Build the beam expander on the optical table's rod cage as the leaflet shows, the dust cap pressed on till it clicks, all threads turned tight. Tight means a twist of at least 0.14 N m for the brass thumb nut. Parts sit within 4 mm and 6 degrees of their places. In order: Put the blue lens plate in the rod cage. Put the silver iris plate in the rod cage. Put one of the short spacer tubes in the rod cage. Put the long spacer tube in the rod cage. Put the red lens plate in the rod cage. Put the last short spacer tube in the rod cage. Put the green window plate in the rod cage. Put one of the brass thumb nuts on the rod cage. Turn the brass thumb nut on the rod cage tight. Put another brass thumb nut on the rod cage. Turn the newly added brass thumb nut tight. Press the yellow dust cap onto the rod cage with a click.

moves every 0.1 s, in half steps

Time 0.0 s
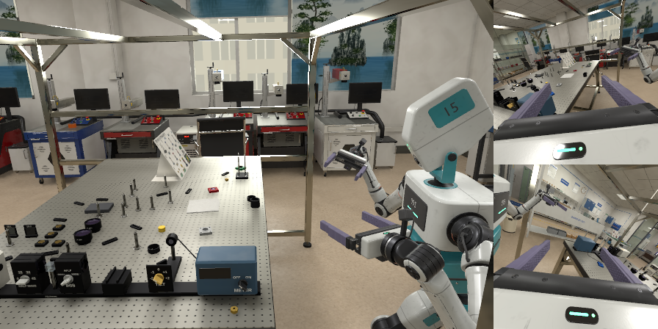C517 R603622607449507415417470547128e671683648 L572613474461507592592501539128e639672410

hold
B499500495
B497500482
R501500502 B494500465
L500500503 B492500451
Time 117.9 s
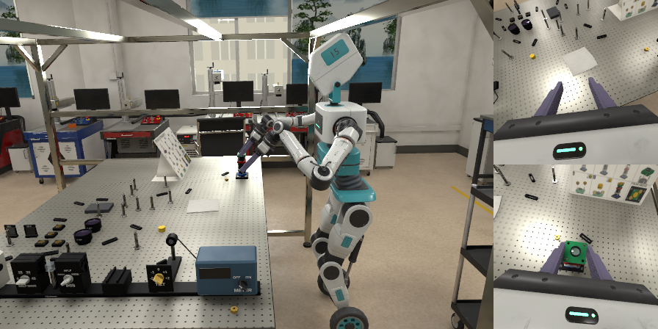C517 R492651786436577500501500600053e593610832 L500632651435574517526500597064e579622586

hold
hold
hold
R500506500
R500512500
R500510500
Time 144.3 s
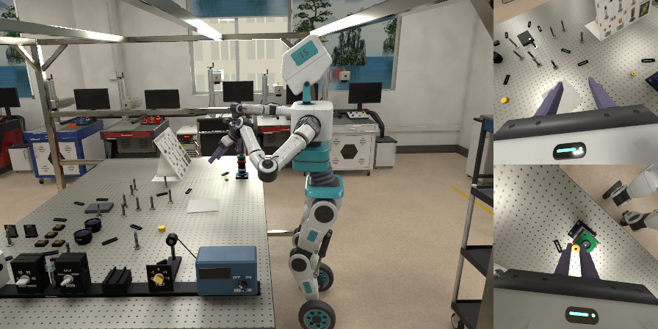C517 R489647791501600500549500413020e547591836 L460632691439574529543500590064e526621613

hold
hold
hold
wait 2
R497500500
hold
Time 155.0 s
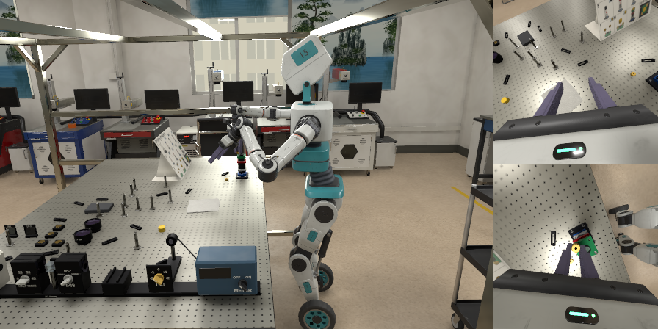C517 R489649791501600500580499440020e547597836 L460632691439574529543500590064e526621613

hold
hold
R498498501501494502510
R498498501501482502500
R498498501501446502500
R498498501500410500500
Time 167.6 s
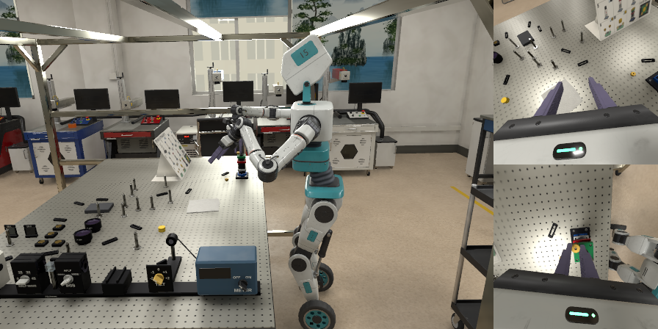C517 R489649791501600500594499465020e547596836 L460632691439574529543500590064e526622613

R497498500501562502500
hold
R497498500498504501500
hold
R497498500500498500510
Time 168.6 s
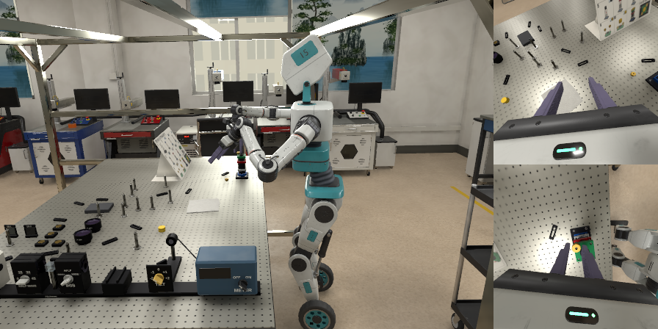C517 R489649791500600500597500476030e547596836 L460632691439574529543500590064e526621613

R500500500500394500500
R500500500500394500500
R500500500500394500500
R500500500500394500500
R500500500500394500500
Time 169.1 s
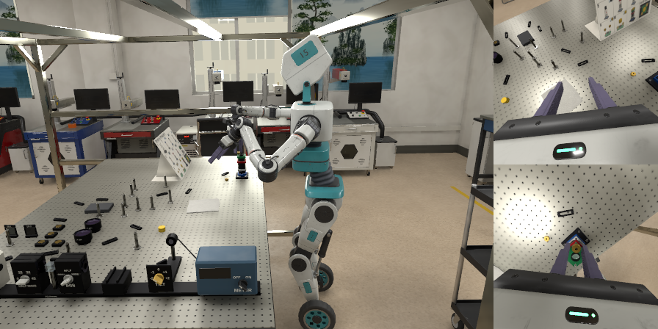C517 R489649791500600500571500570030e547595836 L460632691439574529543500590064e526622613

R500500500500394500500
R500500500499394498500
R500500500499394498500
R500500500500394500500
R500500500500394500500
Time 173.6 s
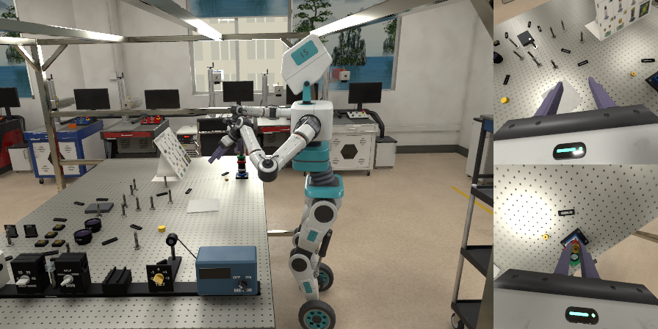C517 R489649791501600501581499559021e547595836 L460632691439574529543500590064e526621613

R497500497498600501500
R497500497498562501500
R496500498500524500500
hold
hold
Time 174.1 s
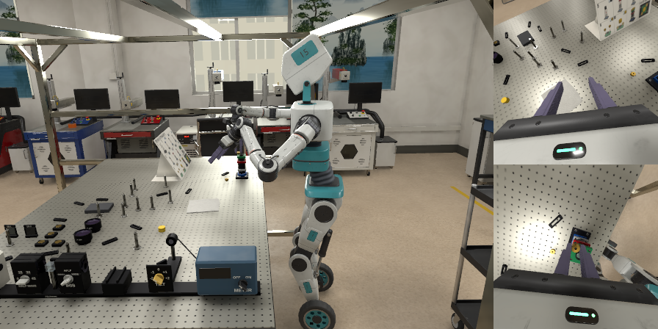C517 R489649791501600500599499515021e547596836 L460632691439574529543500590064e526621613

R497500500500530503500e503496503
R497500500500554503500
R497500500500540500500
hold
hold
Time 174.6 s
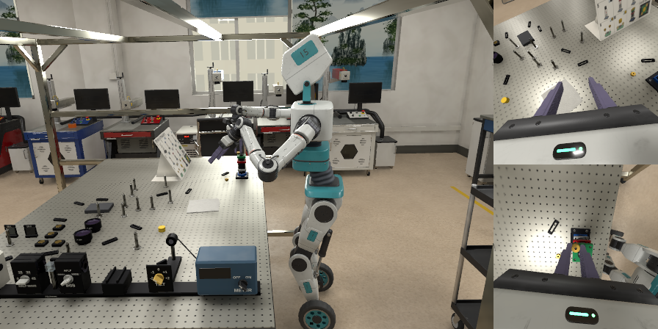C517 R489649791501600500599499489020e547596836 L460632691439574529543500590064e526621613

hold
R497500500500500500511
hold
hold
hold
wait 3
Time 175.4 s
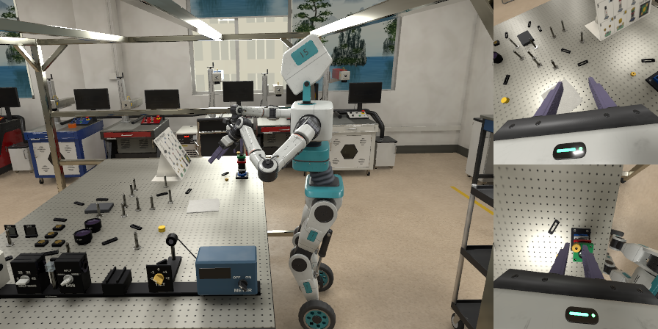C517 R489649791501600500599499489031e547595835 L460632691439574529543500590064e526621613

R500482500
R499462498500496500513
R495458491500482500500e489470493
R489466484500462500500e487460490
R482480476500440500500
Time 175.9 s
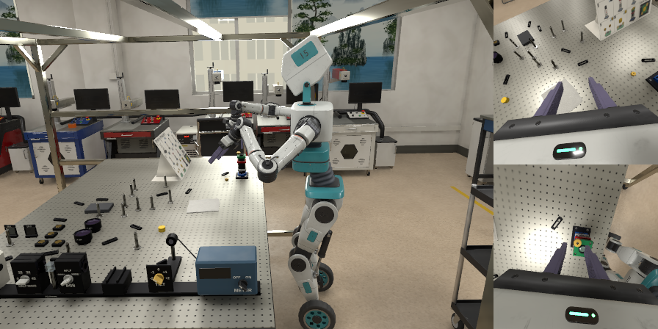C517 R488641789501600500600499504044e545589834 L460632691440574529543500590064e526622613

R477492470498422501500
R476500465500414500500
R473498465500412500500
R473500465500412500500
R474502464498412501500
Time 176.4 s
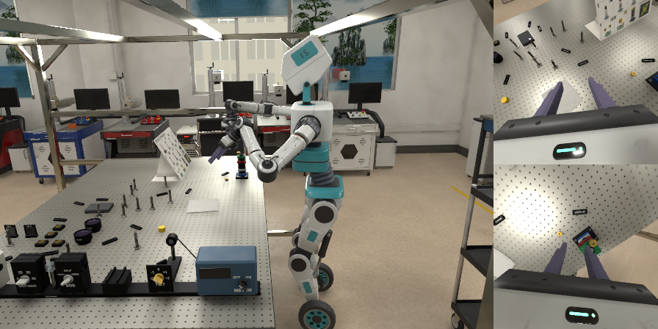C517 R481640779501600500567499575044e537588825 L460632691439574529543500590064e526622613

R476510465498414501500
R477520470500414503500
R479534473500412503500
R482548476500412500500
R485562479500412500500
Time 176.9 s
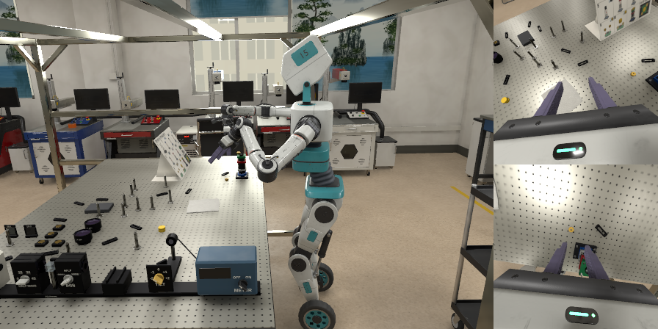C517 R475647771500600500489500599044e532590818 L460632691439574529543500590064e526622613

R484570482498412501500
R484572482498414501500
R487572482500416500500
R490568485500428500500
R492562488498444501500
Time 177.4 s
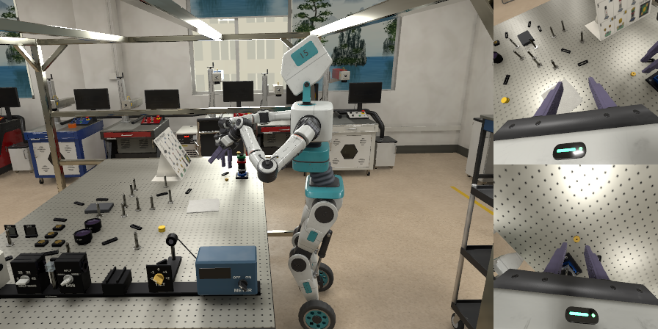C517 R471667766501600500421501562044e530598812 L460632691439574529543500590064e526622613

R495552494500470503500
R497538497
R499520498
R500508500500500500500
hold
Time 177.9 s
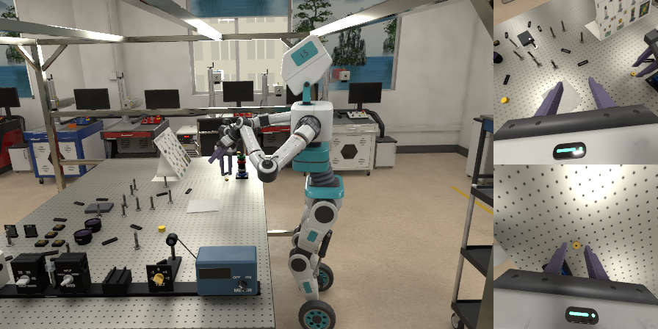C517 R471676765500600500414500550044e530602810 L460632691439574529543500590064e526622613

hold
hold
R500512503
R500524506
R500532506
R500532503
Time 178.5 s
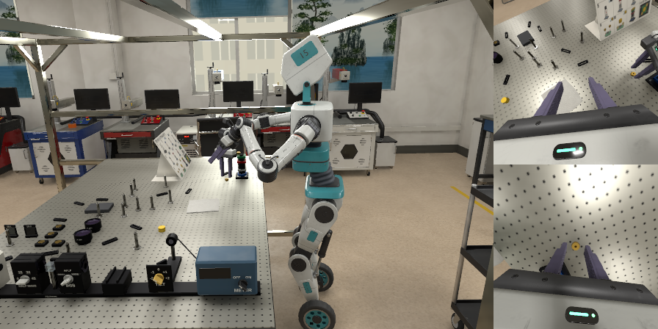C517 R471681766500600500414500551044e531605810 L460632691439574529543500590064e526622613

R500530500
R500524500
R500514500
hold
hold
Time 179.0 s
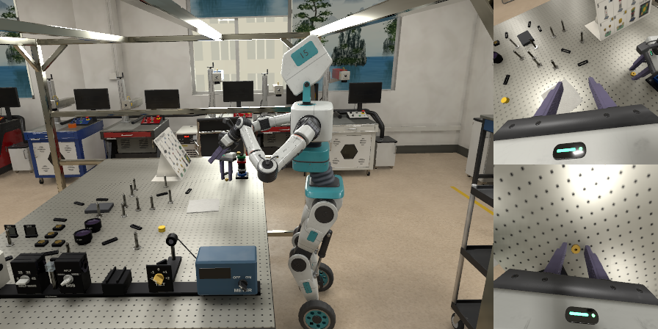C517 R471686766500600500414500551044e531607809 L460632691439574529543500590064e526622613

R500500500500498500460
R501500502500498500460
R500500500500500500460
hold
R500500500500500500468
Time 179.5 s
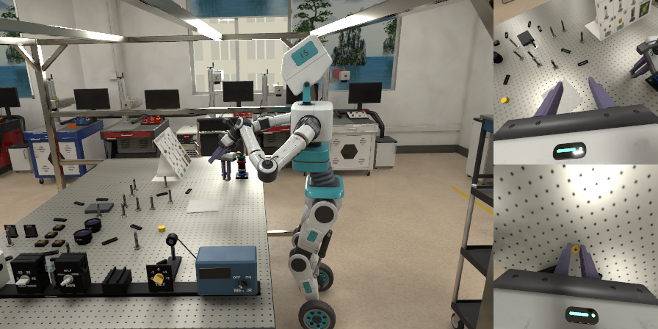C517 R471686766500600500413500550021e531607809 L460632691439574529543500590064e526622613

hold
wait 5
R500480500
R500456500
R501436502500490500500
R504426502500476500500
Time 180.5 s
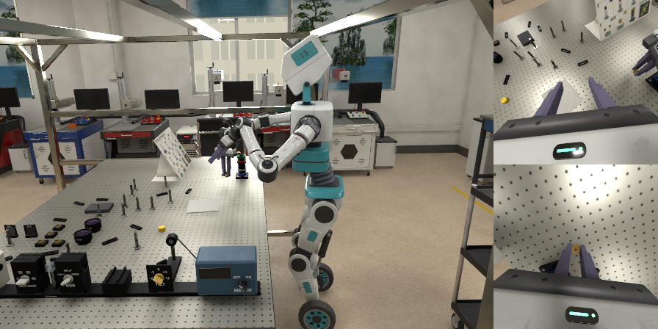C517 R471677766500600500412500547021e531603811 L460632691439574529543500590064e526622613

R510424505500448500500
R515428508500422497500
R518432508500412497500
R516432507500412500500
R516432507500410500500
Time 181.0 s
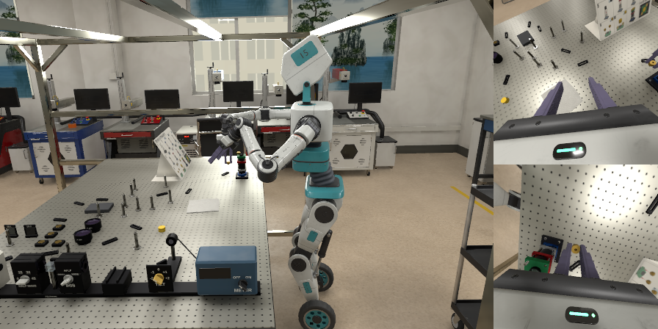C517 R474657768499600500402499480021e532593817 L460632691439574529543500590064e526622613

R518432508502410499500
R518432508502410499500
R519436510502410499500
R529452515500410497500
R541470520500410500500
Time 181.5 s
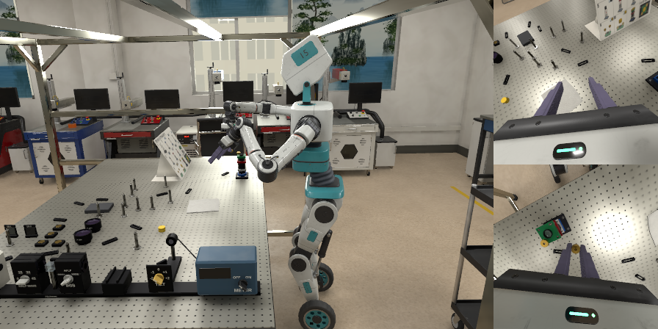C517 R480640771500600500453500412021e535585822 L460632691439574529543500590064e526622613

R551488525500410500500
R556498528502410499500
R559500529500412497500
R556502526500416497500
R544510520502430499500
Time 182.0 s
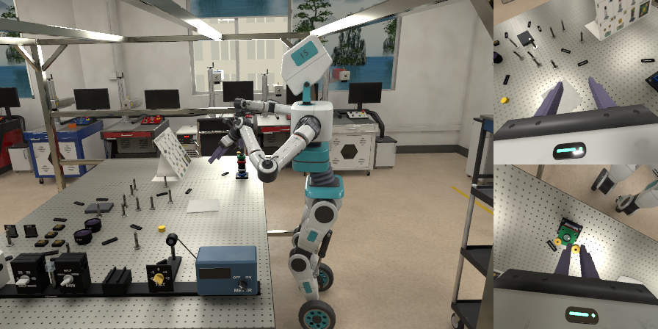C517 R495638779499600500535500406021e545586834 L460632691439574529543500590064e526622613

R529518515502448499500
R514528507499472498500
R504534502
R500522500500498500500
R500508500
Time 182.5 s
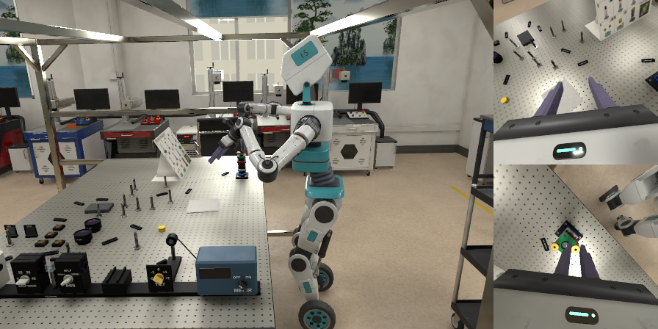C517 R499645781500600499557499418021e548589837 L460632691439574529543500590064e526622613

hold
hold
hold
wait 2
R500504500500492500500
R498508501500482500500
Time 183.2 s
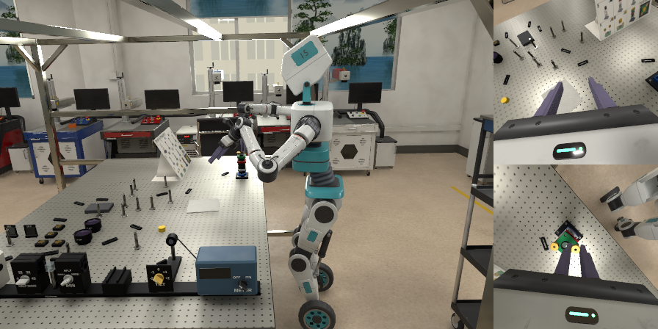C517 R499646781500600499561500421021e548590837 L460632691439574529543500590064e526622613

R498512501500486500500
R500512500500494500500
R502508499
R500504500
hold
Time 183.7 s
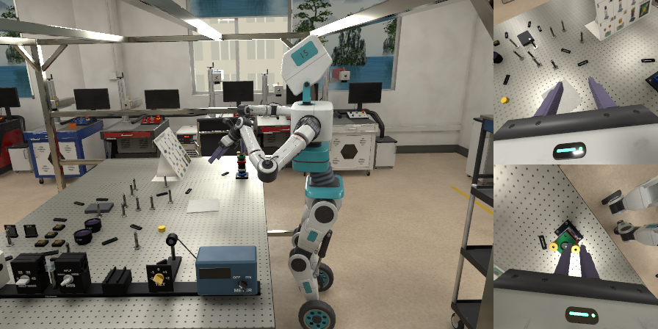C517 R499648781500600499565500424021e548591837 L460632691439574529543500590064e526622613

hold
R500508500
R500514500500506500500e499496498
R500510500500542500500
R498506501500582500500
R498506501500600500500
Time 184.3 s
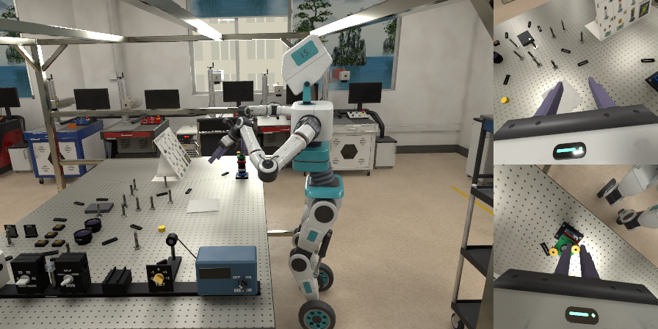C517 R499649781500600499538500407021e548590837 L460632691439574529543500590064e526621613

R498506501500602500500
R498506501500602500500
R498506501500602500500
R498506501500604500500
R498506501500604500500
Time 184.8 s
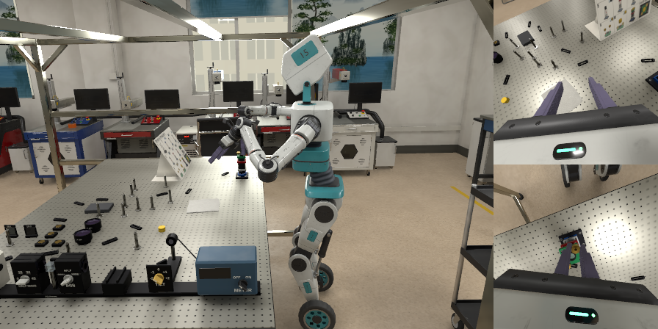C517 R499649781500600500444500417021e548591837 L460632691439574529543500590064e526622613

R498506501500602500500
R498506501499602498500
R498506501499604498500e501498502
R500506503500604500500
R500506503500602500500
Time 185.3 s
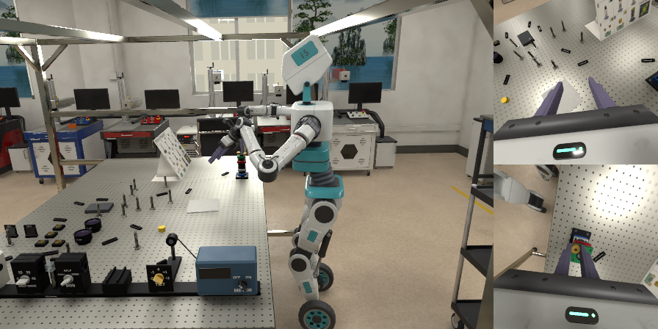C517 R499649781500600499400500500020e548591837 L460632691439574529543500590064e526622613

R500506503500602500500
R500506503500604500500
R500506503502604499500
R501506502502602499500
R501504502500602500500
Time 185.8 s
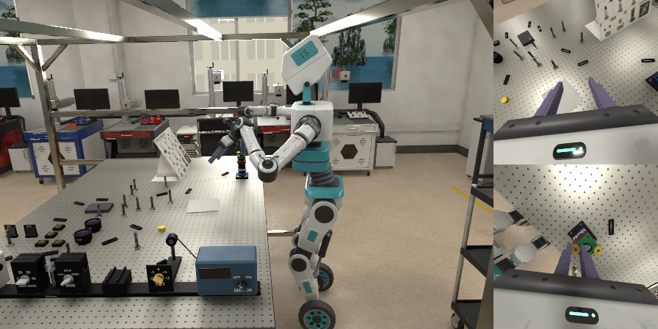C517 R499649781500600500443500582020e548592837 L460632691439574529543500590064e526622613

R501504502500604500500
R501504502500604500500e500496500
R501504502499602498500
R501504502499602498500
R501504502499604498500
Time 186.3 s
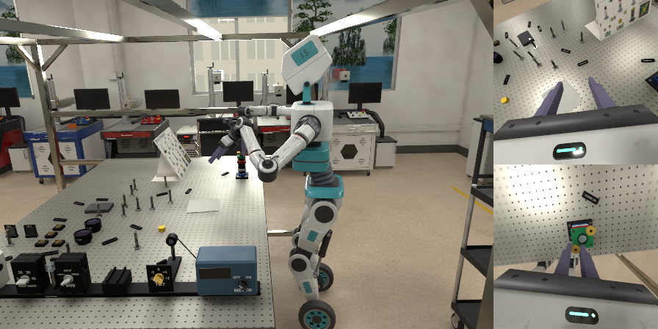C517 R499650781499600499537501593020e548592837 L460632691439574529543500590064e526622613

R500504500502602499500
R500504500502602499500
R500504500500602500500
R500504500500602500500
R500504500499604498500
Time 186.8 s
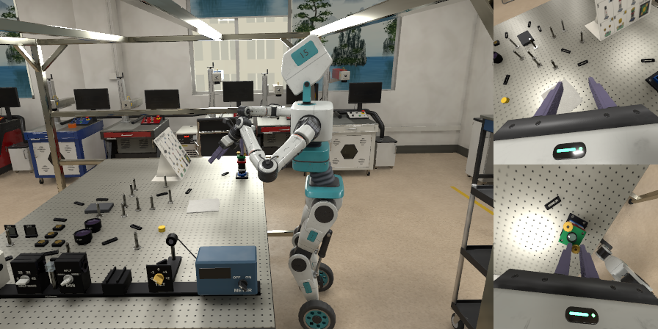C517 R499650781500600500598500522020e548593837 L460632691439574529543500590064e526622613

R500504500497604500500e501496502
R500504500500596500500
R500504500500560500500
hold
hold
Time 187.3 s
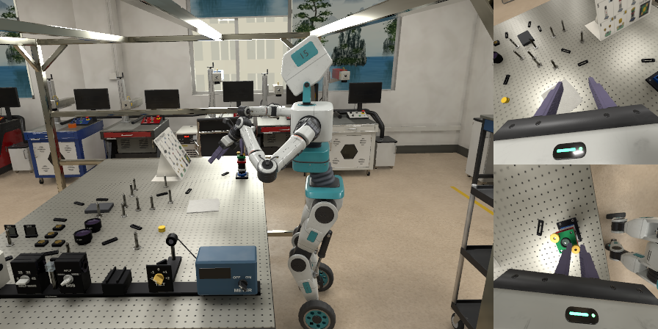C517 R499650781500600500591500458020e548592837 L460632691439574529543500590064e526622613

hold
R500504500500494500510
R500504500500482500500
R500504500500446500500
R500504500500410500500
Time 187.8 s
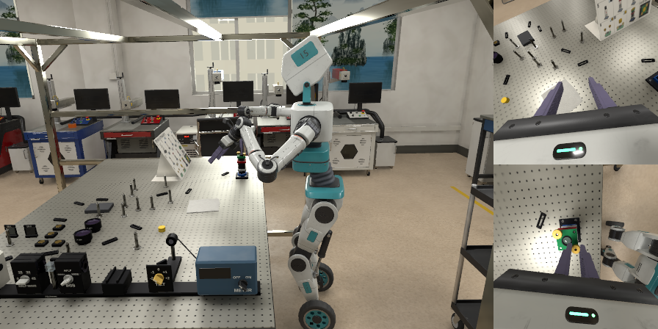C517 R499650781500600500599500485020e548592837 L460632691439574529543500590064e526622613

R500504500500394500500
R500504500500390500500
R500502500500390500500
R500500500501392502500
R500498500500392503500
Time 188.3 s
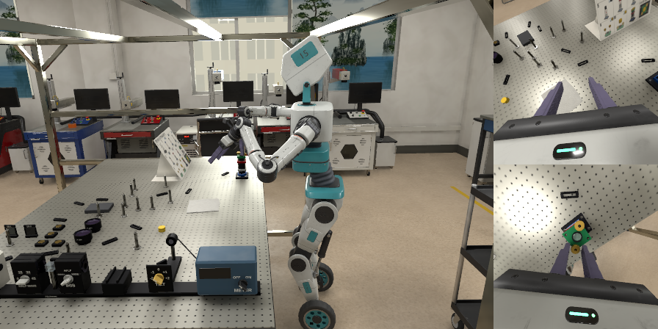C517 R499650781500600500563500578030e548593837 L460632691439574529543500590064e526622613

R500500500500392500500e500490500
R500500500500392500500
R499500498500392500500
R500500500500392500500
R500500500500392500500
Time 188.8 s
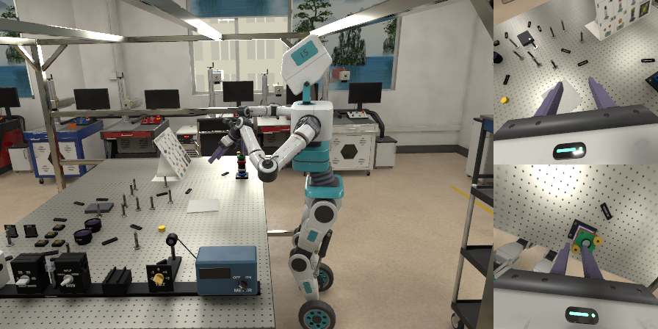C517 R499650781500600500465500594030e548591837 L460632691439574529543500590064e526621613

R501500502500392500500
R500500500500392500500
R500498500500394500500
R500498500500394500500
R500500500500392500500
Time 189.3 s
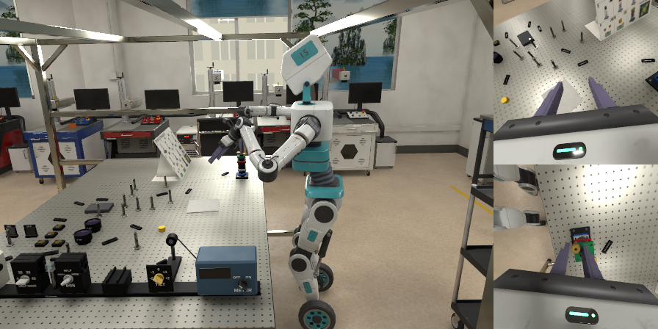C517 R499650781500600500402500518030e548592837 L460632691439574529543500590064e526621613

R500500500500392500500
R500500500500392500500
R500500500500392500500
R500500500500392500500e503494503
R500500500500392500500
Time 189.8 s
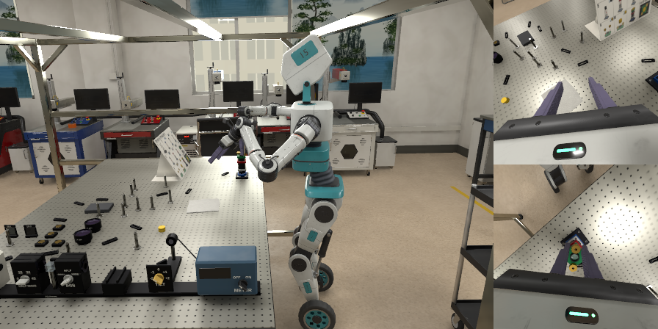C517 R499650781500600500435500424030e548591837 L460632691439574529543500590064e526621613

R500498500500392500500
R500500500500392500500
R500500500500392500500
R500500500500392500470
R500500500501392502500
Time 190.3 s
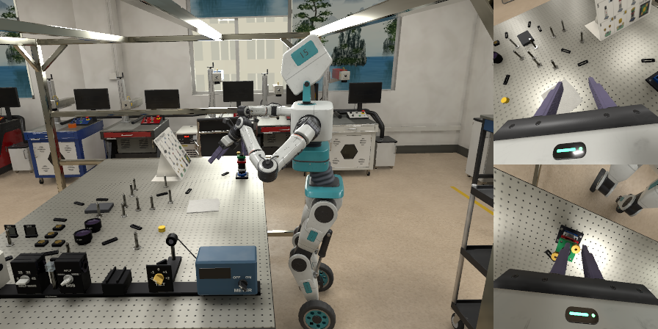C517 R499650781500600499533499405030e548591837 L460632691439574529543500590064e526621613

R500500500501402502500
R500500500500444500500
R500500500500496500500
R500500500500550500500e501496502
R500500500500590500500
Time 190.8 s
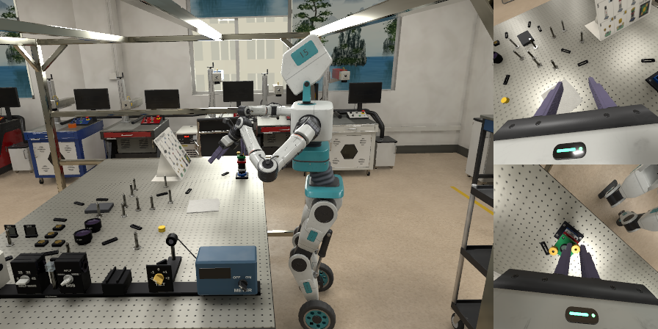C517 R499650781500600500541500409021e548591837 L460632691439574529543500590064e526621613

R500500500500606500500
R498500501499608498500
R498500501499608498500
R498500501500608500500e503496503
R498500501500608500500
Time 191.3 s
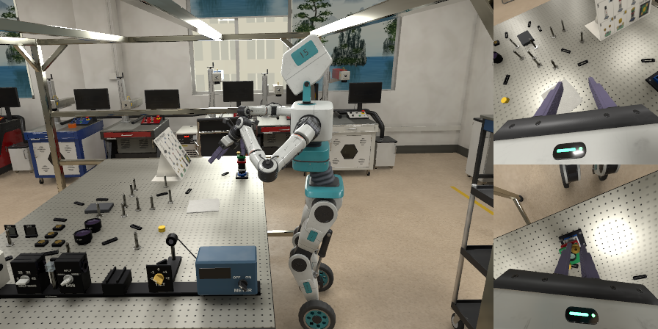C517 R499650781500600500442500418021e548591837 L460632691439574529543500590064e526621613

R498500501500608500500
R498500501500608500500
R498500501500608500500
R498498501500608500500
R498498501500608500500
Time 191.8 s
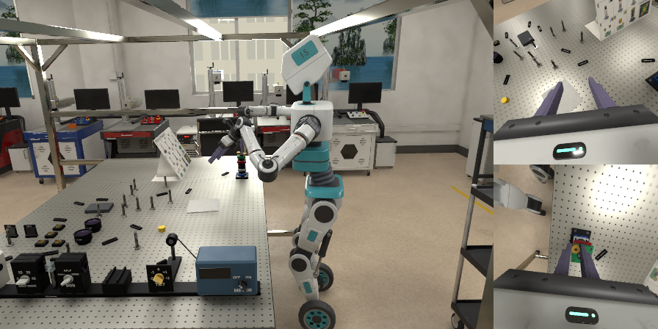C517 R499650781500600500400500508021e548592837 L460632691439574529543500590064e526621613

R500498503500608500500
R501498502500608500500e503494503
R501498502500610500500
R500498500500608500500
R500498500500608500500
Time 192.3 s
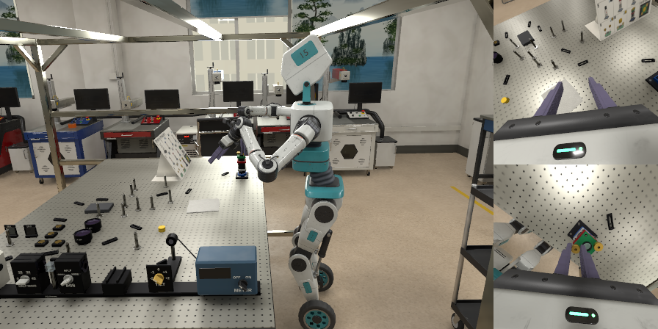C517 R499650781500600500457500590021e548591837 L460632691439574529543500590064e526622613

R501498502500608500500
R501498502499608498500
R501498502499608498500
R500498500500608500500
R500498500500608500500e503496503
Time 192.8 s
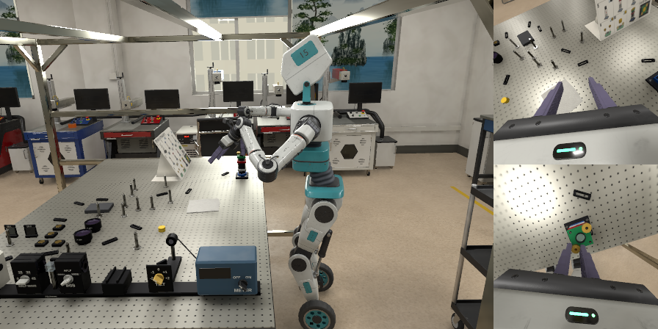C517 R499650781500600500556500583021e548592837 L460632691439574529543500590064e526622613

R500498500500608500500
R500498500500608500500
R500498500500608500500
R500498500500608500500
R500498500500608500500
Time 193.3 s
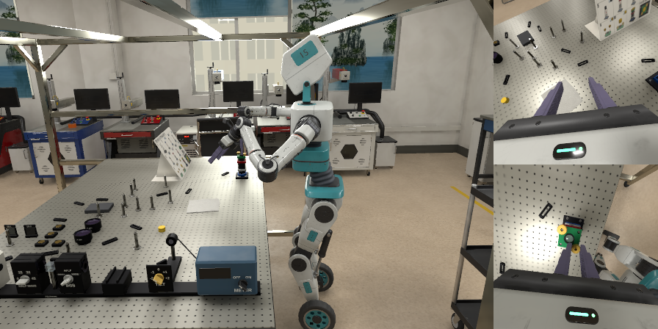C517 R499650781500600500600500494021e548592837 L460632691439574529543500590064e526622613

R500498500500600500500
R500498500500562500500
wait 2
R500498500500500500500
hold
R500498500500500500510
R500498500500494500508
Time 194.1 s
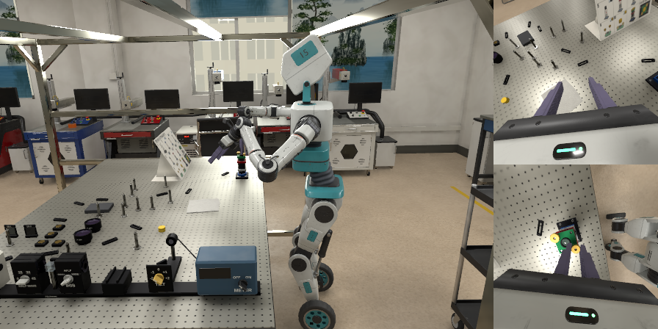C517 R499650781500600500590500457021e548593837 L460632691439574529543500590064e526621613

R500498500500482500500e503494503
R500498500500446500500
R500498500500410500500
R500500500500396500500
R500500500500392500500
